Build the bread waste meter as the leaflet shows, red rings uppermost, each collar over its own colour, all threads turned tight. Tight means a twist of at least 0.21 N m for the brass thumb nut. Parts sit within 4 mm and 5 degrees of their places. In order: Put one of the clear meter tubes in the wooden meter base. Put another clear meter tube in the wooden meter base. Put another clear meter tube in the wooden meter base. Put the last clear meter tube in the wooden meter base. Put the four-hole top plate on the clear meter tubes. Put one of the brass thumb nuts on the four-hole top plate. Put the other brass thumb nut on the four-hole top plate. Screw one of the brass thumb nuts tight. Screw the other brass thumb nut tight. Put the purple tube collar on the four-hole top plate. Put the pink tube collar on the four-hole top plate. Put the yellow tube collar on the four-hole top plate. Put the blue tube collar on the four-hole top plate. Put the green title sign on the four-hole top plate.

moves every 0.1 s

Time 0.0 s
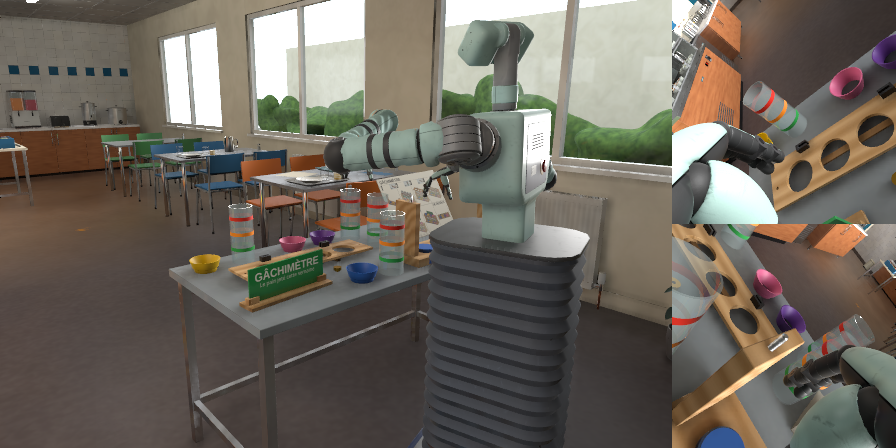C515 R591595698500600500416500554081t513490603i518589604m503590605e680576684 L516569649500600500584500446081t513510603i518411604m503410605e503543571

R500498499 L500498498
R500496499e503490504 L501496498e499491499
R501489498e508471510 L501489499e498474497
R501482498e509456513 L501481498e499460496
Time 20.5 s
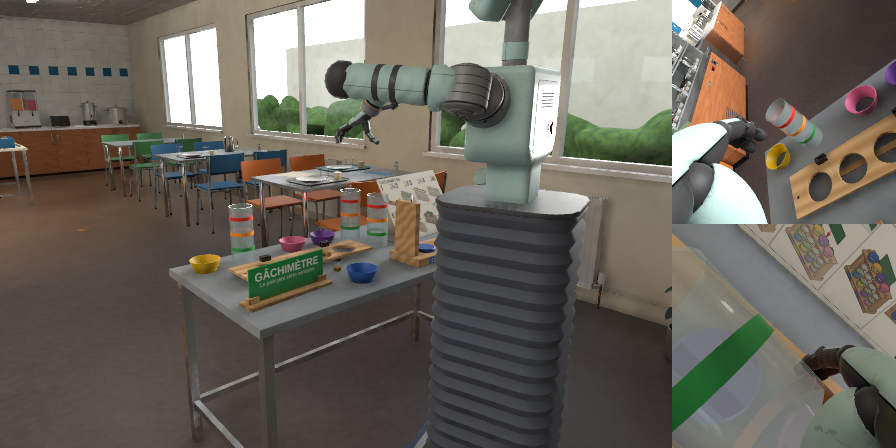C515 R643638760519594471448535578081t513477596i517601597m504602598e660549695 L516544649500600500584500446081t512531588i518390589m503389591e505496567

hold
hold
R500497498
hold
R501497498
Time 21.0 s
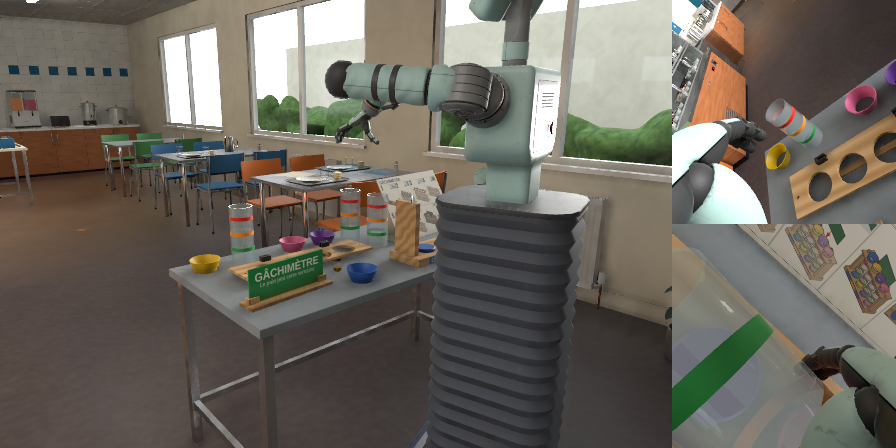C515 R643638760519594471448535578081t513477596i517601597m504602598e660549695 L516544649500600500584500446081t512531588i518390589m503389591e505496567

hold
hold
Rt501498500i501493505m500494506
Rt504503503i501487506m500486505
Rt502512507i501483506m500483504
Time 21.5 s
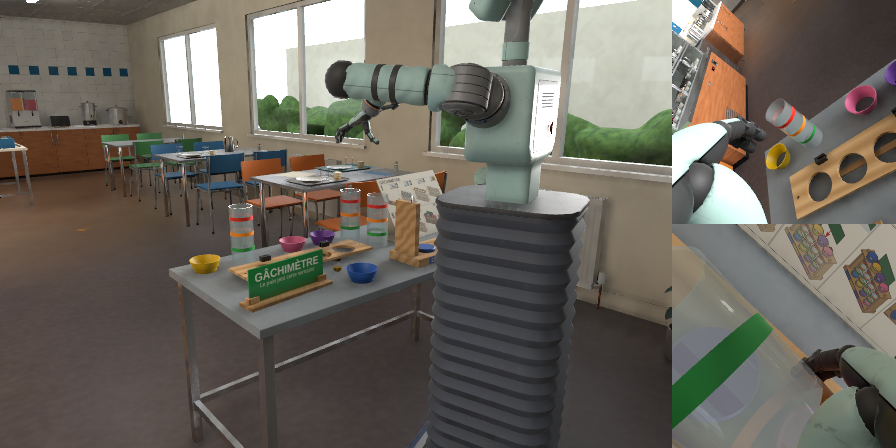C515 R643638760519594471448535578081t515477597i518595601m504596602e660549695 L516544649500600500584500446081t512531588i518390589m503389591e505496567

Rt499516506i500482504m500482502
Rt498517505i499482503m500485502
Rt496518503i499482502m499486502
Rt496522502i499482501m499484500
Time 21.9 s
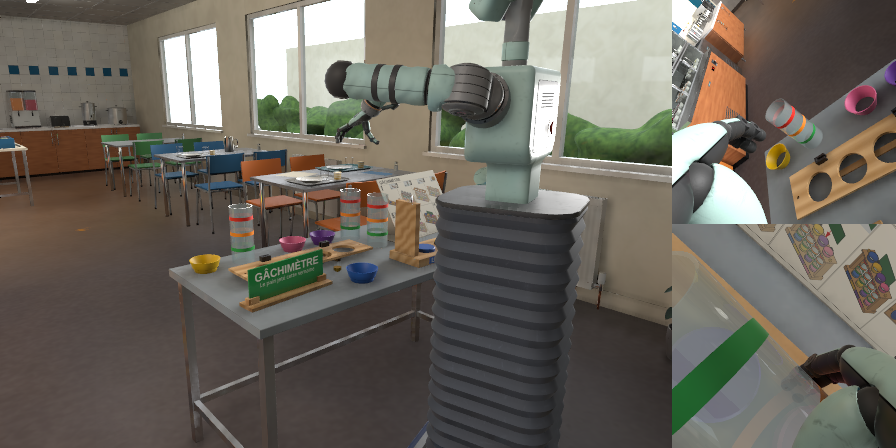C515 R643638760519594471448535578081t514487602i518583604m503584605e660549695 L516544649500600500584500446081t512531588i518390589m503389591e505496567

Rt495526502m499482499
Rt496528501i500482501m500482499
Rt496530501
hold
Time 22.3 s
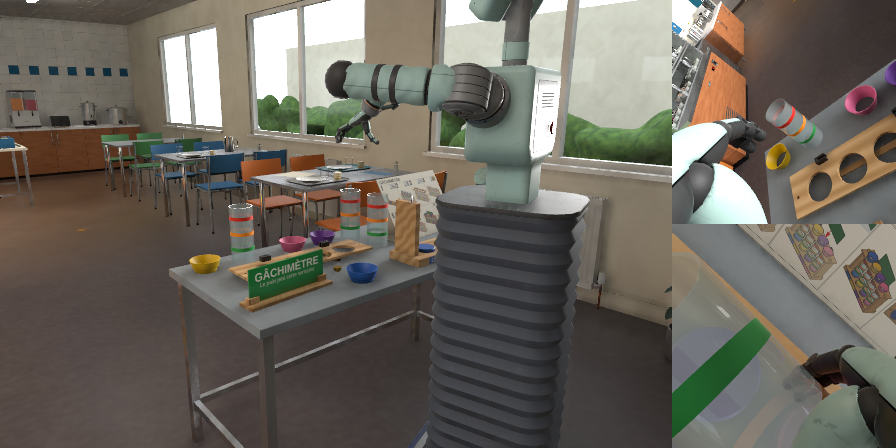C515 R643638760519594471448535578081t512491603i518585603m503585605e660549695 L516544649500600500584500446081t512531588i518390589m503389591e505496567

hold
R500480499
R500463499501499500500
R499461497505497498500
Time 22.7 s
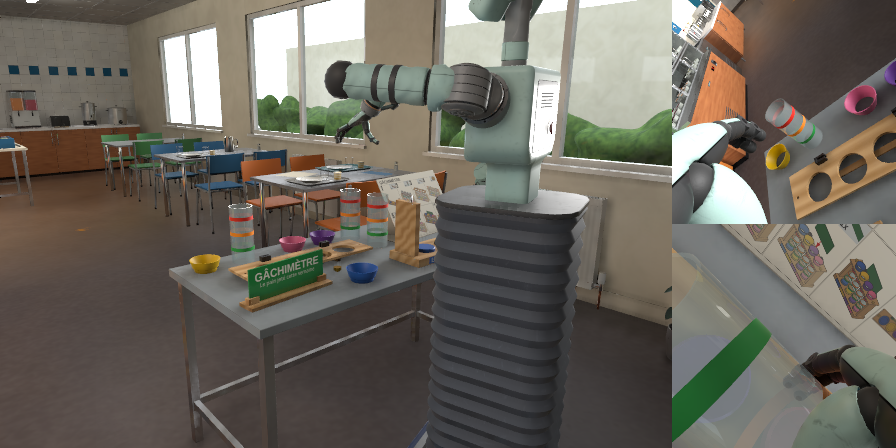C515 R643633760520594472448534578081t511492603i518586603m503587604e668544696 L516544649500600500584500446081t512531588i518390589m503389591e505496568

R497467495510494496500
R495476494513492495500
R494484494514491495500
R495488494514490494500
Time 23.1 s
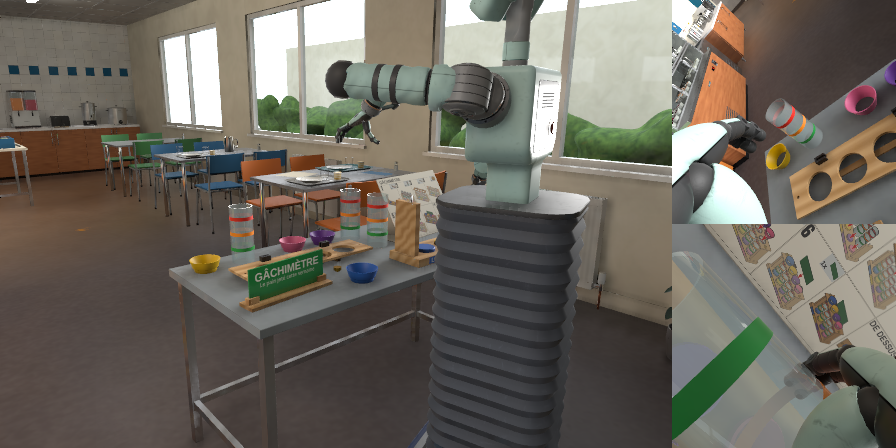C515 R641621759529595493441523577081t511493603i518588603m503589604e679533695 L516544649500600500584500446081t512531588i518390589m503389591e505496567

R495489494514491494500
R495491494514491495500
R496491495515491495500
R496492495515491494500
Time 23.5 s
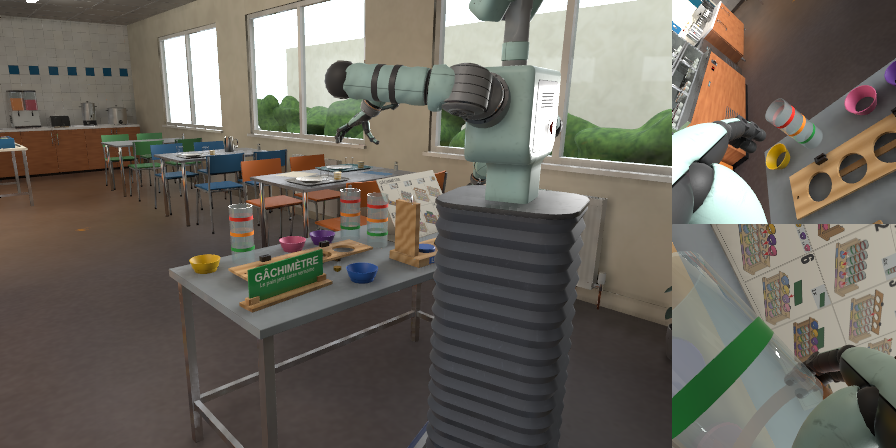C515 R639617759536591519432512572081t511493604i518589602m503589604e685532692 L516544649500600500584500446081t512531588i518390589m503389591e505496567

R496492495515491494500
R496492495515491494500
R496493495515491494500
R496495495514491494500
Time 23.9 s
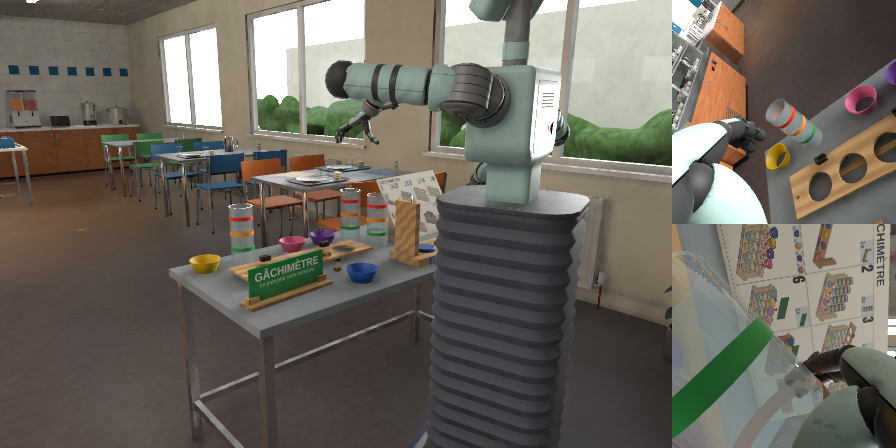C515 R638614758539581544423503564081t511493604i518589602m503589604e688538686 L516544649500600500584500446081t512531588i518390589m503389591e505496567

R496496495514491493500
R496496495515491494500
R496497495515490494500
R496497495515490494500
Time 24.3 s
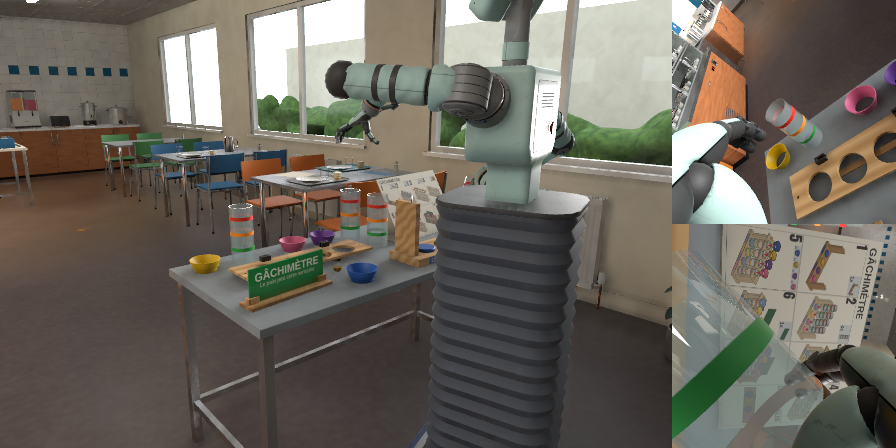C515 R636613757538567563416498553081t511493604i518589602m503589604e690545680 L516544649500600500584500446081t512531588i518390589m503389591e505496568

R496498495515491494500
R496499496515491494500
R496499496515491494500
R497499496516491494500
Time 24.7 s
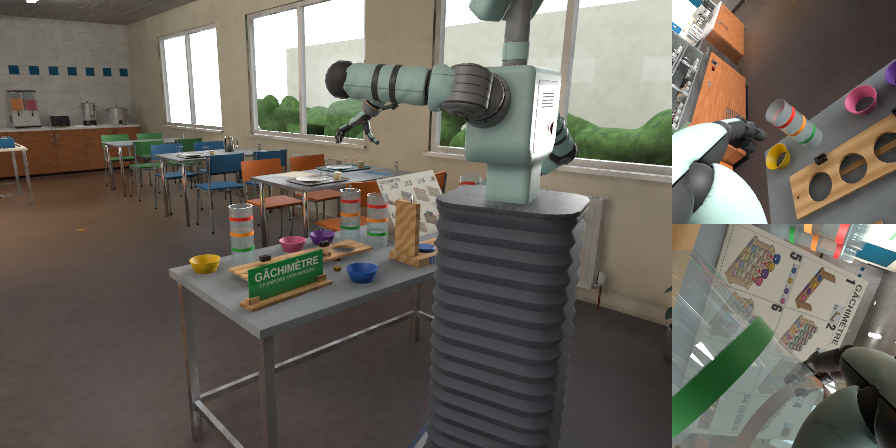C515 R634613756532545584408495538081t511493604i518589602m503589604e690553673 L516544649500600500584500446081t512531588i518390589m503389591e505496568

R496500496516491494500e495511492
R496500496515491494500
R496501496515491494500
R497502496515491493500
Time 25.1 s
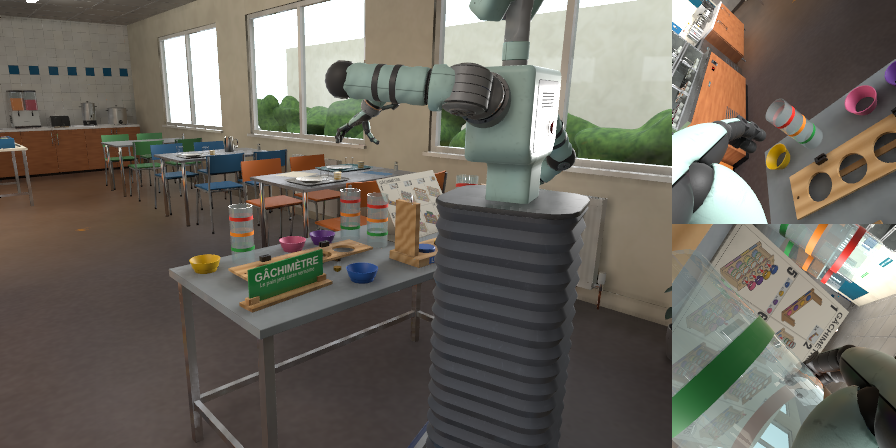C515 R632613756524524594403495526081t511493604i518589602m503589604e687557670 L516544649500600500584500446081t512531588i518390589m503389591e505496568

R497504496514491494500
R497509497512493495500
R497513498509494496500
R499508498505497498500
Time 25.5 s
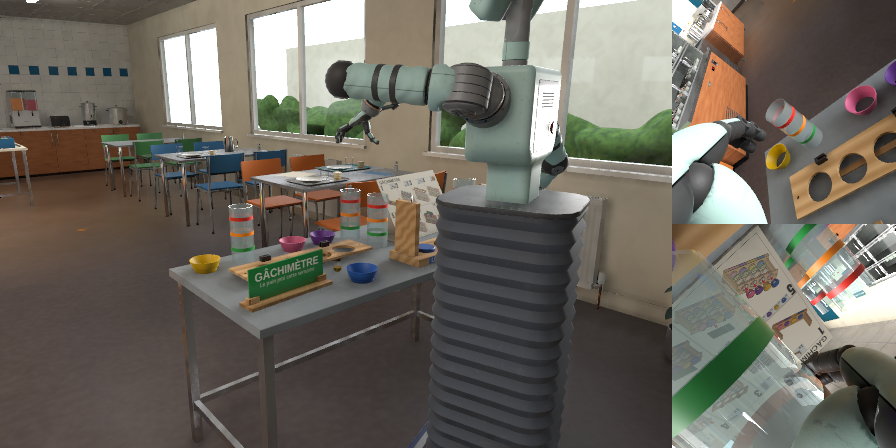C515 R630617755512502599401500512081t511493604i518589602m503589604e682561671 L516544649500600500584500446081t512531588i518390589m503389591e505496568

R500501498
hold
hold
R501499499
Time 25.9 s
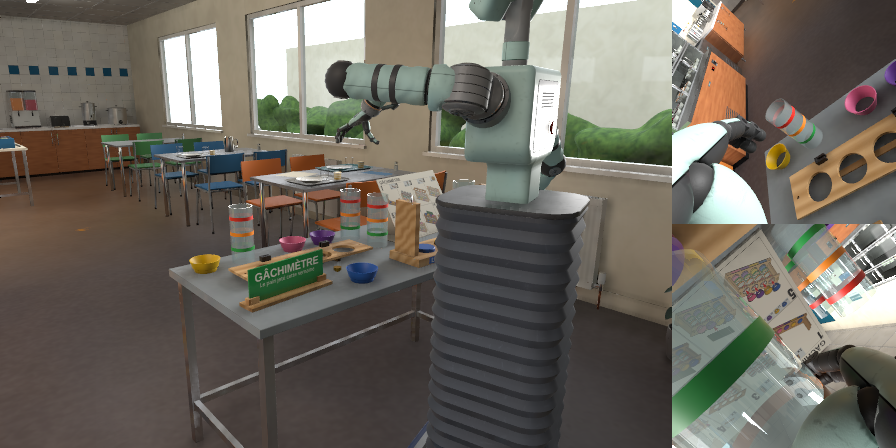C515 R630618755511500599401500511081t511493604i518589602m503589604e681561671 L516544649500600500584500446081t512531588i518390589m503389591e505496568

R502501499501500501500
R502503498501500502500
R502503498501500502500
R501503498502500501500
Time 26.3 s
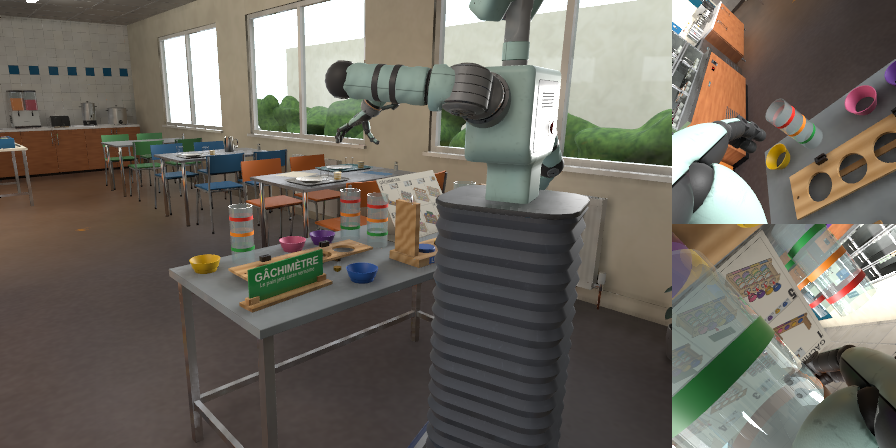C515 R630620755511499599401497511081t511493604i518589602m503589604e679563671 L516544649500600500584500446081t512531588i518390589m503389591e505496568

R501502498501500501500
R500501498
R500501498
R501501499
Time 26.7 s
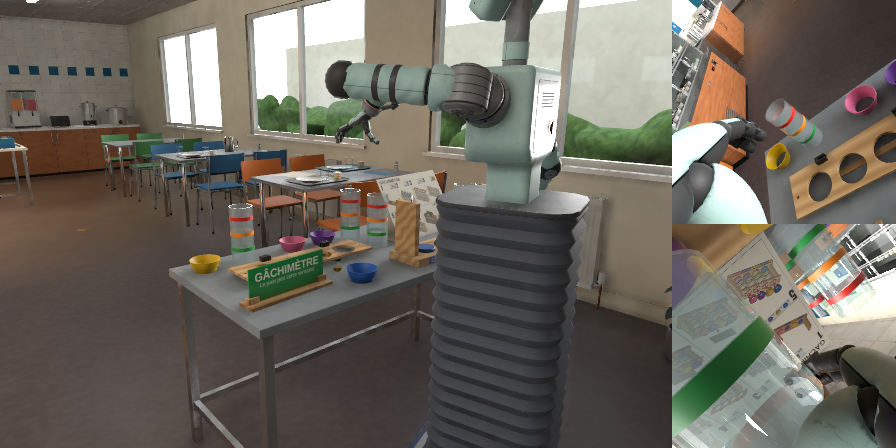C515 R630622754511499599401496511081t511493604i518589602m503589604e677564671 L516544649500600500584500446081t512531588i518390589m503389591e505496568

R501501499
R500501498
R500502499
R500503499
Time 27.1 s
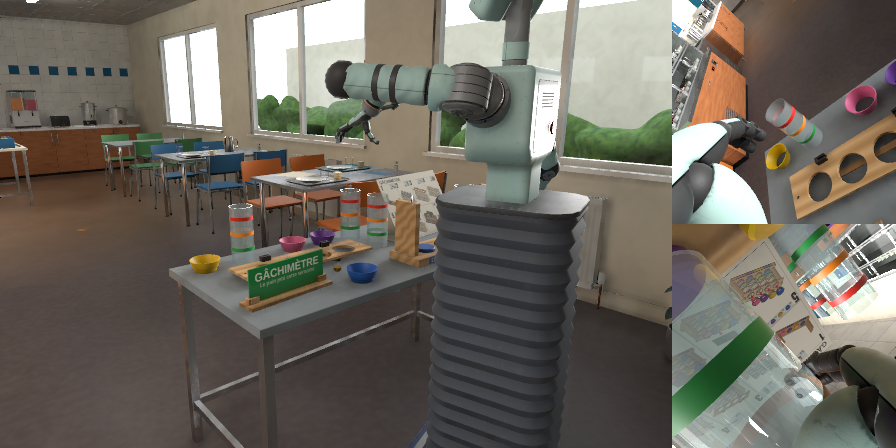C515 R631623755511499599401496511081t511493604i518589602m503589604e675565671 L516544649500600500584500446081t512531588i518390589m503389591e505496568

R500503498
R501502498
R500500499
hold
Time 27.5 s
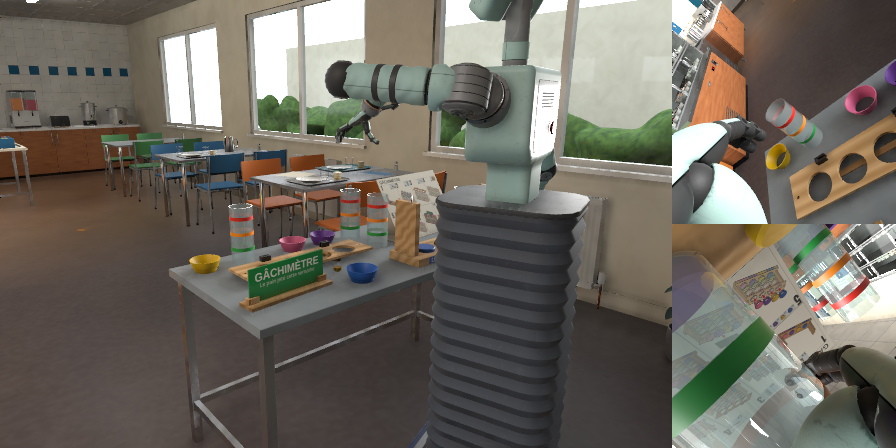C515 R631625754511498599401496511081t511493604i518589602m503589604e674566671 L516544649500600500584500446081t512531588i518390589m503389591e505496568

hold
hold
Rt502514501i500487502m500487501 L496502489
Rt500501500i500499500m500499500 L491505479
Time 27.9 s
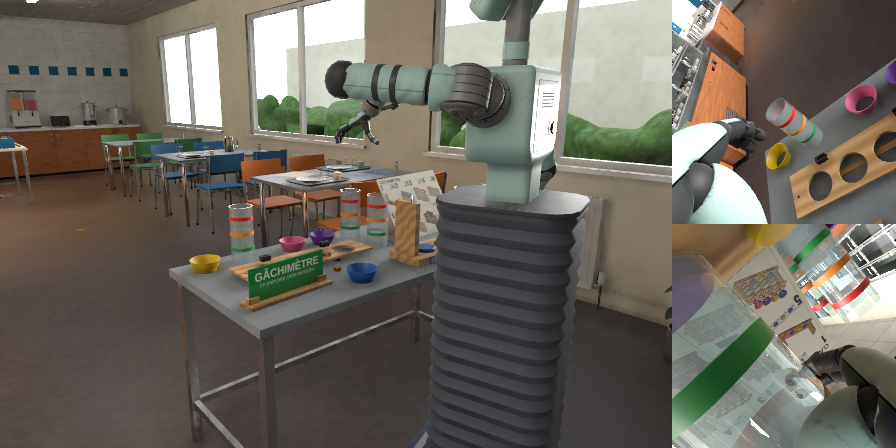C515 R631625755511499599401496511081t510493604i518589602m503590604e674566671 L516545647500600500584500446081t512531588i518390589m503389591e504496566

Rt500499500i500501500m500501500 L488506473
Rt500498500i500501499m500501500 L486507470
Rt500498500i500502499m500502500 L486507468
Rt501499500i500502499m500502500 L487507468
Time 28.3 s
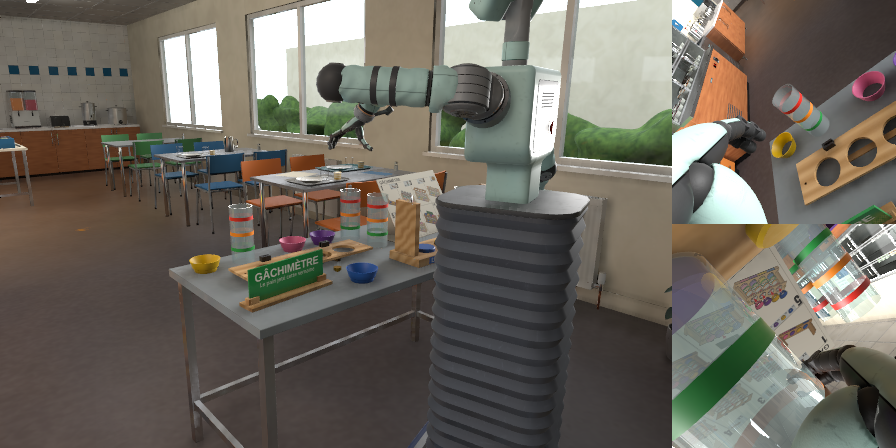C515 R630625755511499599401497511081t510490603i518591601m503591604e674566671 L511548637500600500584500446081t512531588i518390589m503389591e500498553

R501497498t501492497i500511494m500508496 L487508469
R500497496t502486492i500515491m501510494 L486508469
R498496483t502488493i500513492 L486508469
R496495469t501494496m501504497 L486508469
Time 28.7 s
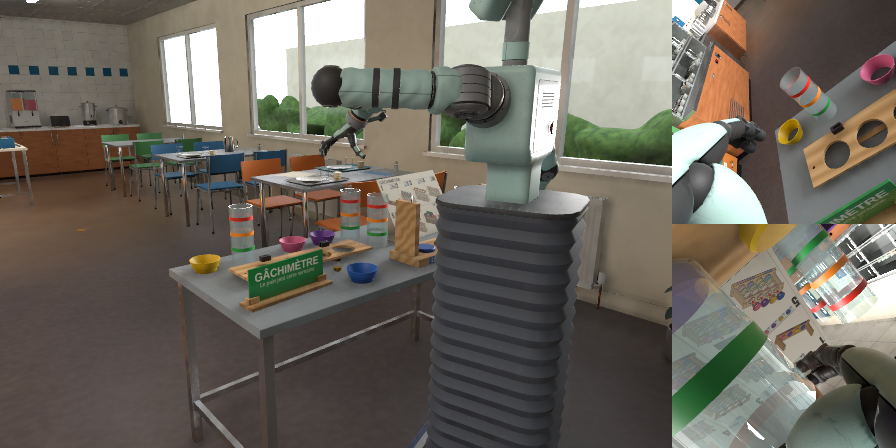C515 R630625751511499599401497511081t512478597i518605593m503601599e676566669 L504552622500600500584500446081t512531588i518390589m503389591e498501538

R494494463t501499499i500501500m500501499 L486507467
R490493463499500501500i500498502 L486507467
R476487474493500502500t500501499i500496503 L486507469
R461481486487501503500i500496503 L486508470
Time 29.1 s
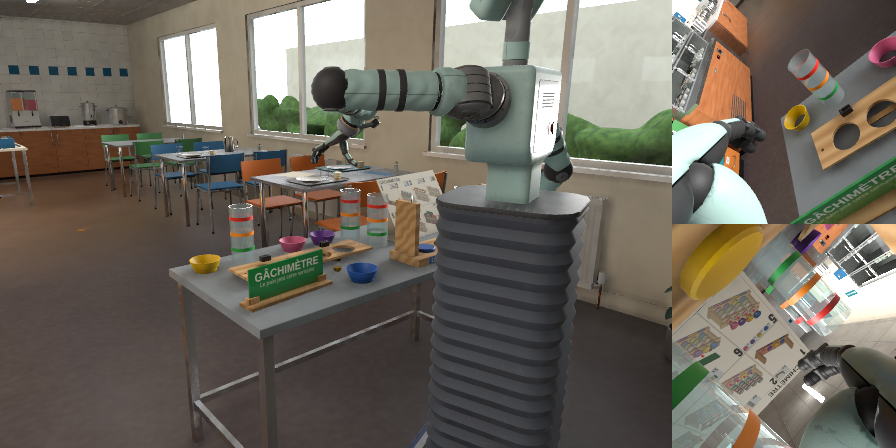C515 R626623738512502599401496512081t513477596i518606593m503602598e683565662 L499556609500600500584500446081t512531588i518390589m503389591e499502522

R453479494483501503500i500496503 L485508470
R449477499482501504500e491503507 L485508470
R449476500483500504500e485503515 L486508469
R449476500482500504500e481501521 L487508469
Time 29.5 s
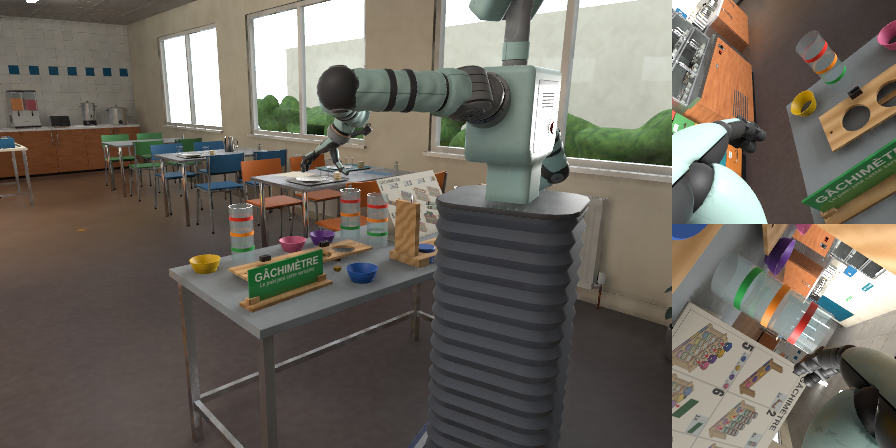C515 R602613735513531594401495515081t512478596i518601597m503602598e680567664 L491560594500600500584500446081t512531588i518390589m503389591e504502508

R450476499482501504500e476499527 L487507470
R451477498481501504500e471498529 L486507470
R452478497481500503500 L486507469
R452478494481500503500 L486507469
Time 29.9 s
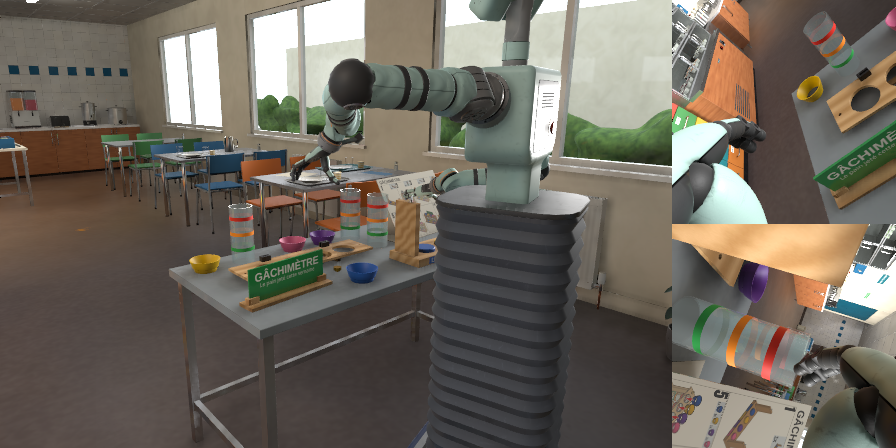C515 R582605734512553584402494518081t512478596i518601597m503602598e667566676 L486564582500600500584500446081t512531588i518390589m503389591e510500496

R453477491481501504500 L488507471
R455477488481501504500 L489507473
R456477484481501504500 L491505478
R457478480481501504500 L493503483
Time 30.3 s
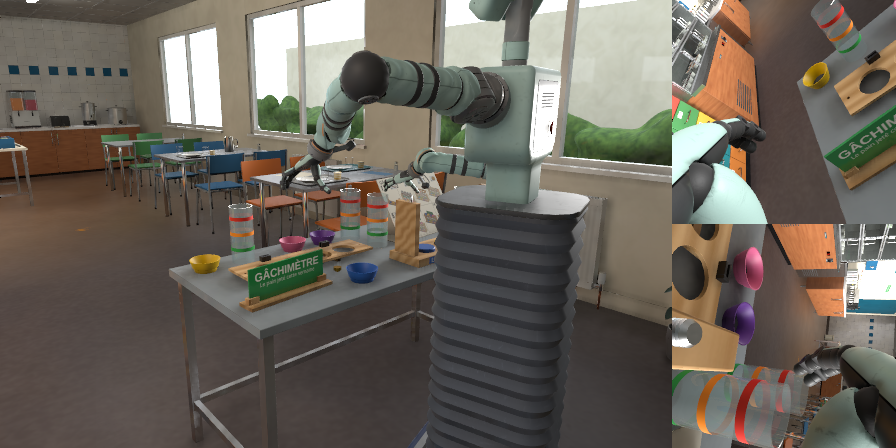C515 R559595727510578562402495521081t512478596i518601597m503602598e649567682 L480568569500600500584500446081t512531588i518390589m503389591e516497488

R458478477481501504500 L497501491
R459478475481501504500
R459478474481501504500 L501498500
R460478475481502504500
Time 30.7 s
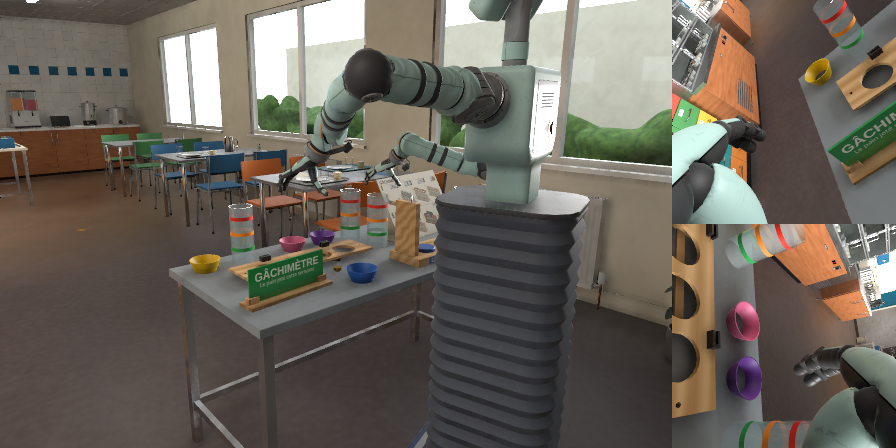C515 R540587715507593537403497524081t512478596i518601597m503602598e629566681 L479569566500600500584500446081t512531588i518390589m503389591e517497487

R460478474482502504500
R460481474482501504500
R462493476483501504500
R466507478485501504500
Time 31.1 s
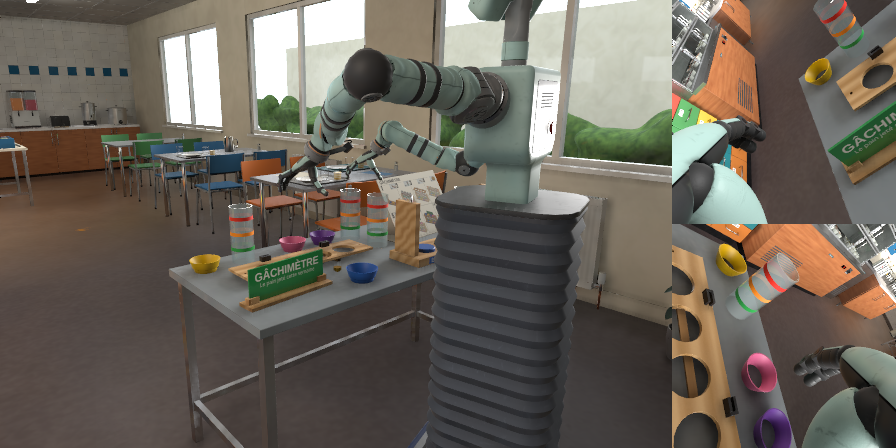C515 R521581703503599510404500527081t512478596i518601597m503602598e610562678 L479569566500600500584500446081t512531588i518390589m503389591e517497487

R480520486490501503500
R493527495496500502500
R500519499499500501500
hold
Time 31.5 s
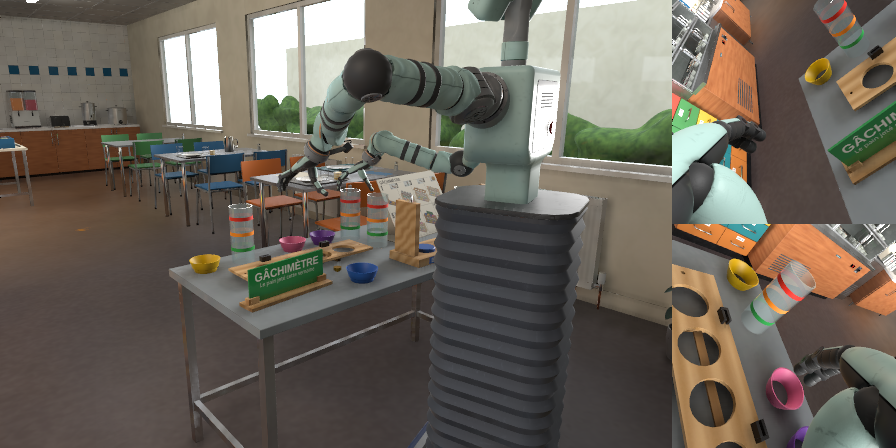C515 R515590698501600500404501527081t512478596i518601597m503602598e607562675 L479569566500600500584500446081t512531588i518390589m503389591e517497487

hold
hold
hold
hold
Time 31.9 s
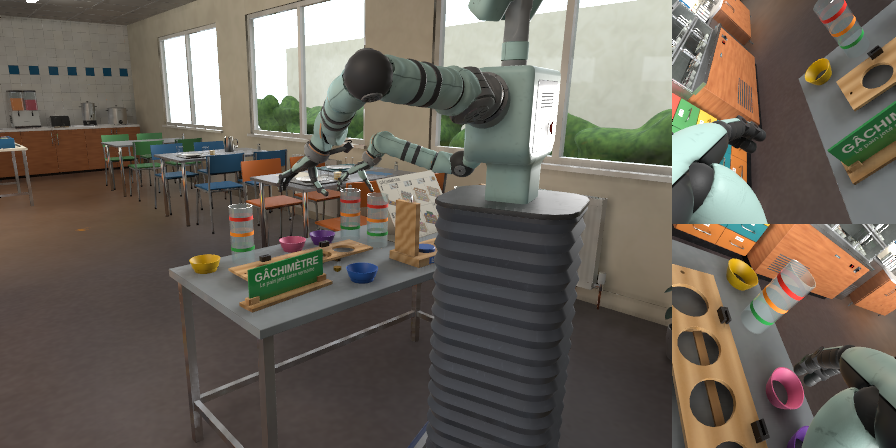C515 R515590698500600500404500527081t512478596i518601597m503602598e607563675 L479569566500600500584500446081t512531588i518390589m503389591e517497487

R502499502 L502498500
L503497500
R502499501
R502499501
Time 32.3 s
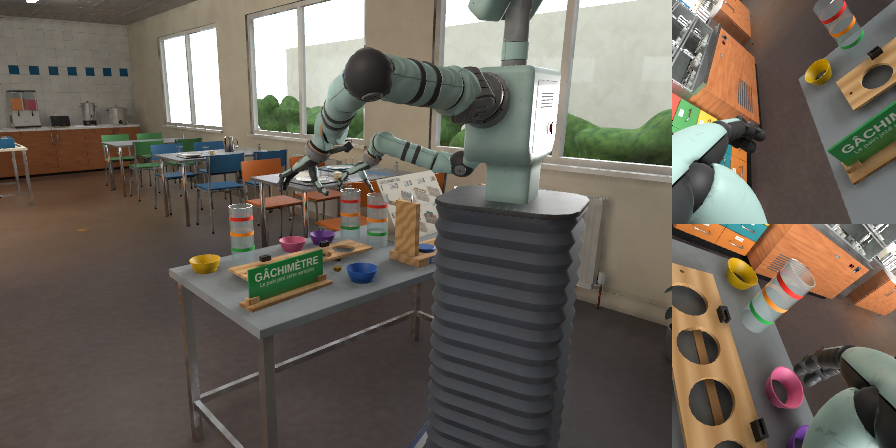C515 R515590699500600501404500527081t512478596i518601597m503602598e607563675 L479568566500600500584500446081t512531588i518390589m503389591e517496487

hold
hold
B502499498
B509494490
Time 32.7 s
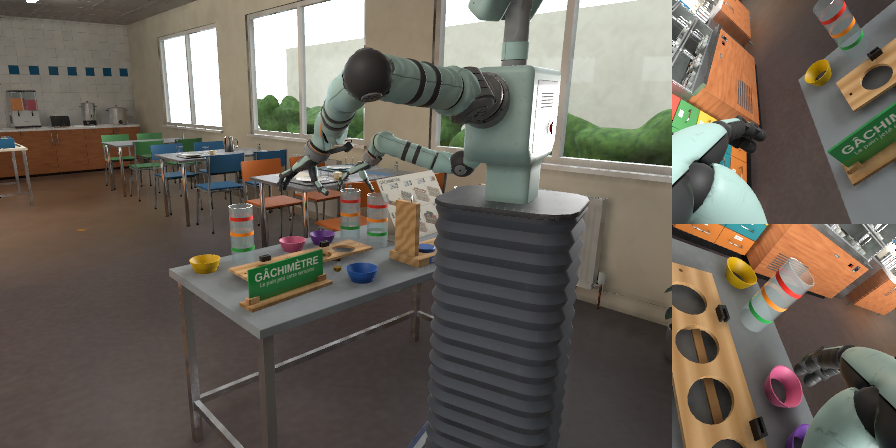C515 R516590700500600501404500528081t512478596i518601597m503602598e607562676 L479568567500600500584500445081t512531588i518390589m503389591e517496487

B520486477
B531478464
B540472455
B545468449
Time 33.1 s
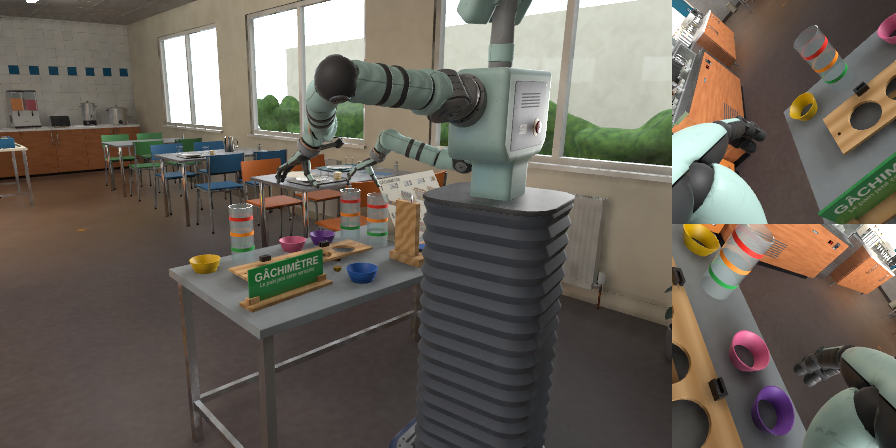C515 R524590728500600501408500539081t512478596i518601597m503602598e611562691 L472568600500600500577500436081t512531588i518390589m503389591e502497513

B545467447
B542469451
B536475459
B527482469
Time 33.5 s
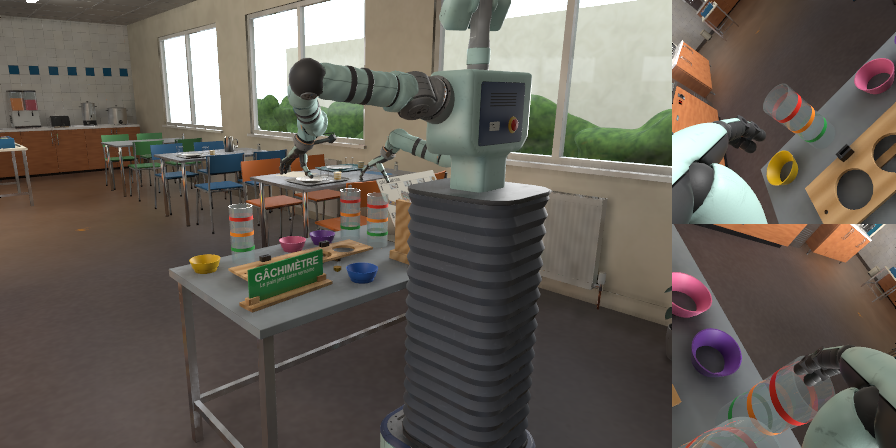C515 R538591761500600500414500552081t512478596i518601597m503602598e620563711 L468568642500600499567499426081t512531588i518390589m503389591e486496550

B514490483
hold
hold
hold
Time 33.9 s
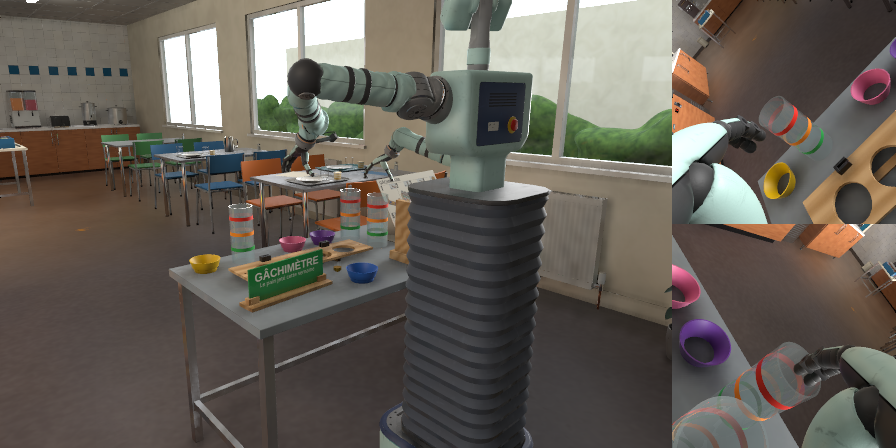C515 R541590762500600501415500553081t512478596i518601597m503602598e622563714 L469568644500600500566500424081t512531588i518390589m503389591e483496558

hold
hold
hold
hold
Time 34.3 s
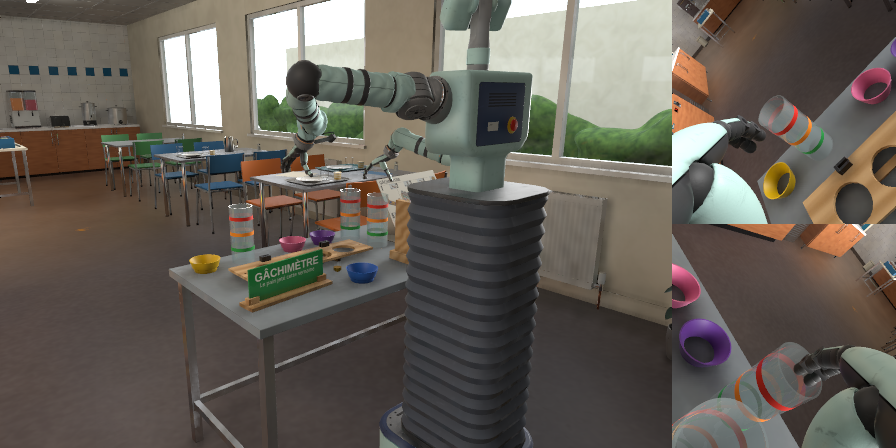C515 R540591763501600500415501553081t512478596i518601597m503602598e621562715 L468568646500600500566500424081t512531588i518390589m503389591e483497558

hold
hold
hold
R501513499
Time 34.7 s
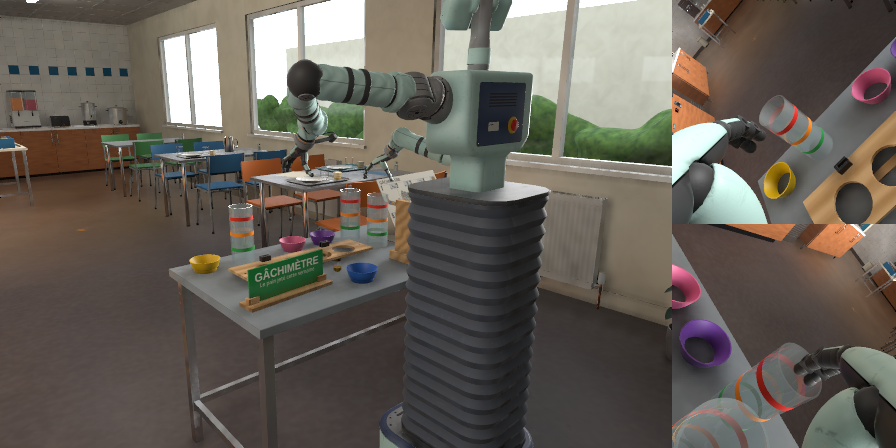C515 R540591762500600501415500553081t512478596i518601597m503602598e622563714 L468568645500600500566500424081t512531588i518390589m503389591e483496558

R501528500
R502530500
R502527499500500501500
R502523499
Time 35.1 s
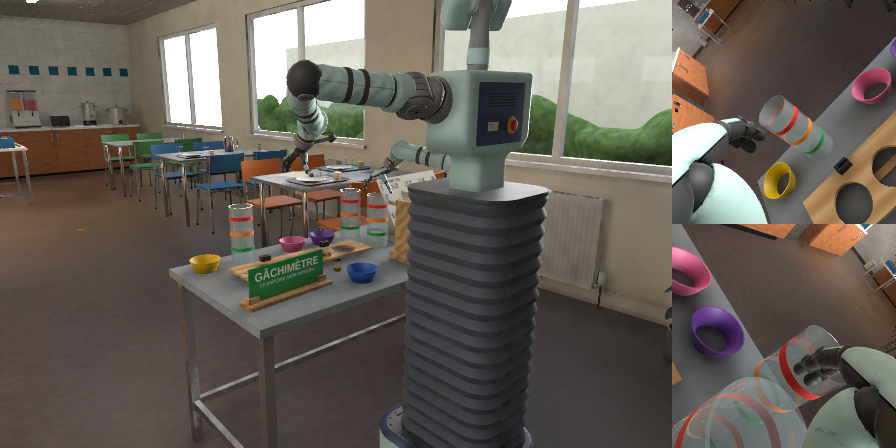C515 R540605762500600500415500553081t512478596i518601597m503602598e622565712 L468568645500600500566500424081t512531588i518390589m503389591e483496558

R502518499
R502510499
hold
hold
hold
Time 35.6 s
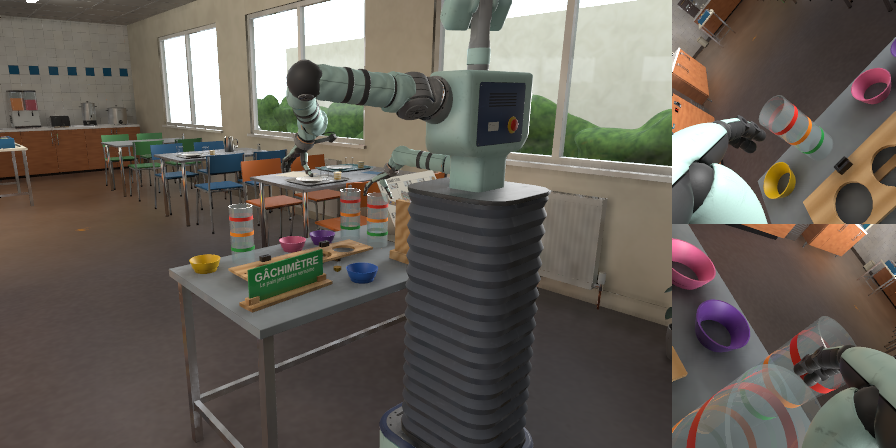C515 R541609762500600500415500553081t512478596i518601597m503602598e622565711 L468568645500600500566500424081t512531588i518390589m503389591e483496558

Rt504499502i501493505m500490506
Rt505507505i501483506m500485504
Rt503516507i500483506m500484504
Rt498519506i500482505m500484503
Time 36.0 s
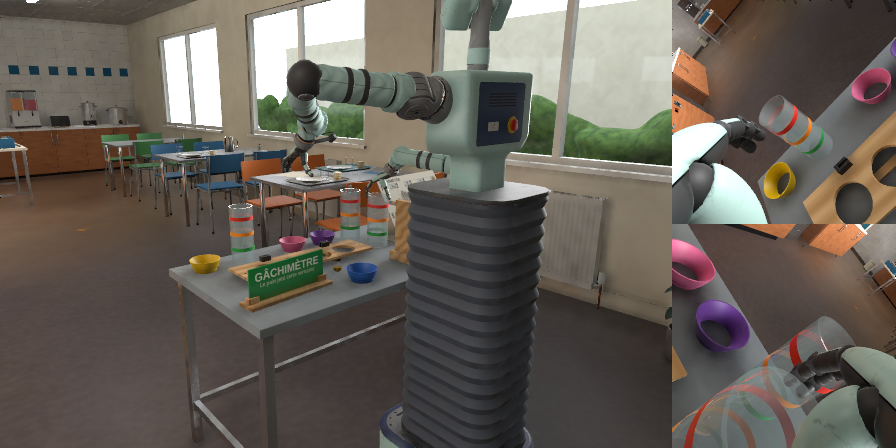C515 R540609762500600500415500553081t516486602i518586603m503587603e622565711 L468568645500600500566500424081t512531588i518390589m503389591e483496558

Ri499482502m500487502
Rt495509501i499482502m500487502
Rt495510500m500487501
Rt494515501m501489501
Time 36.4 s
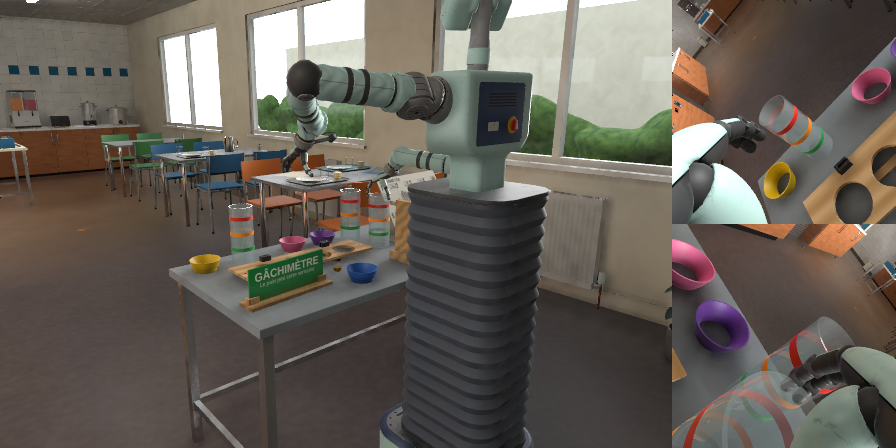C515 R540609762500600500415499553081t512488602i518582604m503583605e623565711 L468568645500600500566500424081t512531588i518390589m503389591e483496558

Rt494514501
Rm501488500
Rt498512502
hold
